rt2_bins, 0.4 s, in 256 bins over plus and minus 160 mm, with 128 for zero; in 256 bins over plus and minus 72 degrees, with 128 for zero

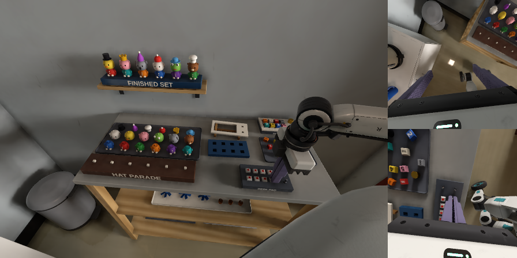R 272 -412 38, 0 -1 -100, -83 56 0, 3. L 508 302 311, 0 0 -100, 0 -100 0, 128. Base. Head -29 42. Camera 144 -40 516, 65 -36 -67, -48 -88 0

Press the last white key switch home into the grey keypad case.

0 128 128 128 128 128 128 219 128 128 128 128 128 128 0 128 128 128 128 128
